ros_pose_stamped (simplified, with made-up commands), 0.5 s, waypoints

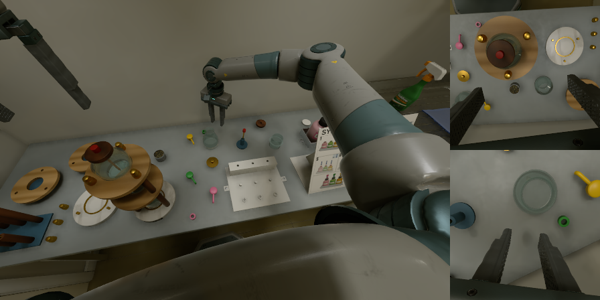R 686 -131 916, -1 0 -100, 68 73 -1, 42. L 455 259 1280, 0 0 -100, 0 100 0, 128. Base. Head -15 55. Camera 126 -18 1488, 55 -15 -82, -26 -97 0
right_pose: {position: {x: 0.6863, y: -0.1307, z: 0.9161}, orientation: {x: -0.367, y: -0.930, z: 0.004, w: 0.003}}
right_gripper: {position: 0.0418}
left_pose: {position: {x: 0.4546, y: 0.2593, z: 1.2803}, orientation: {x: 0.001, y: -1.000, z: 0.000, w: 0.001}}
left_gripper: {position: 0.1280}
base: {forward: 0.0000, left: 0.0000, turn_left: 0.000}
head: {pan: -0.263, tilt: 0.961}

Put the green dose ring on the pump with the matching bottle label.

right_pose: {position: {x: 0.7307, y: -0.0595, z: 0.8617}, orientation: {x: -0.113, y: -0.994, z: 0.003, w: 0.000}}
left_pose: {position: {x: 0.4546, y: 0.2592, z: 1.2803}, orientation: {x: 0.001, y: -1.000, z: 0.000, w: 0.000}}
base: {forward: -0.0001, left: -0.0002, turn_left: 0.000}
head: {pan: -0.264, tilt: 0.961}
